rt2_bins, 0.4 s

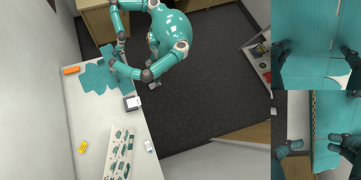R 448 -78 59, 27 2 -96, 95 15 27, 46, tips 0 -32 131, 12 31 131, -12 31 131. L 549 93 19, 6 -1 -100, -7 100 -1, 113, tips 0 66 145, 12 -64 147, -12 -64 147. Base. Camera 552 620 1145, -10 -27 -96, -92 39 -1

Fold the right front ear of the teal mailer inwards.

0 129 98 109 119 138 182 161 128 128 128 128 128 128 128 128 128 128 128 128 128 128 128 21 128 128 128 128 128 128 128 128 128 128 128 128
